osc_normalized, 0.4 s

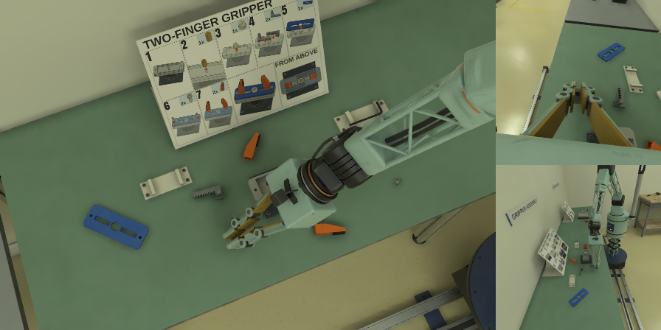R 866 503 73, 42 56 -71, 78 -62 -3, 11. Base. Camera 680 740 1244, 20 -31 -93, -85 -52 -1

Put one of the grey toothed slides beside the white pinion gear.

[0.008, -0.130, 0.325, -0.055, 0.137, -0.342, 1.00, 0.000, 0.000, 0.000]
